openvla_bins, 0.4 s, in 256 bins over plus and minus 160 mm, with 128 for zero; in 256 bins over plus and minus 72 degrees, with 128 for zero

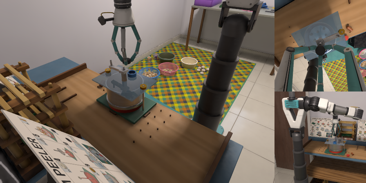R -45 -129 713, 2 80 60, 5 -60 80, 29, tips 0 -21 198, 18 11 198, -18 11 199. Base. Camera 567, -2 -80 -60

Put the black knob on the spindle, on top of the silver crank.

121 132 126 127 128 128 21 128 128 128 128 128 128 128 128 128 128 128 128
